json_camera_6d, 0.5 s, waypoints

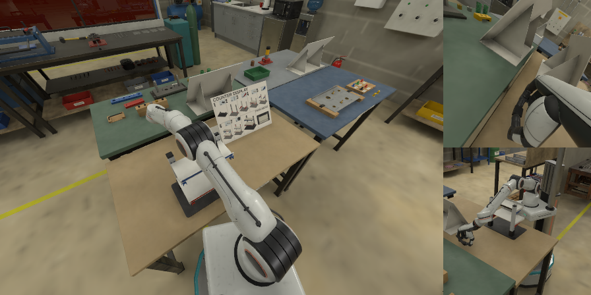R -255 -92 1043, -7 59 80, 78 -47 41, 8, tips 25 47 154, 25 88 156, 9 64 90, -14 60 80, -31 60 72. Base. Head -11 49. Camera 756, 0 -65 -76
{"arm": {"position": [-0.255, -0.092, 1.043], "rotation": [-0.620, -0.657, 0.429, 0.781, -0.467, 0.414], "gripper": 0.008, "thumb": [0.025, 0.047, 0.154], "index": [0.025, 0.088, 0.156], "middle": [0.009, 0.064, 0.090], "ring": [-0.014, 0.060, 0.080], "little": [-0.031, 0.060, 0.072]}, "base": [0.000, 0.000, 0.000], "head": [-0.198, 0.860]}

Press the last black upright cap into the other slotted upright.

{"arm": {"position": [-0.158, -0.108, 0.869], "rotation": [-0.586, -0.642, 0.495, 0.810, -0.445, 0.382], "gripper": 0.000, "thumb": [0.026, 0.056, 0.151], "index": [0.027, 0.079, 0.152], "middle": [0.009, 0.064, 0.090], "ring": [-0.014, 0.060, 0.079], "little": [-0.031, 0.060, 0.072]}, "base": [0.000, 0.000, 0.000], "head": [-0.198, 0.860]}
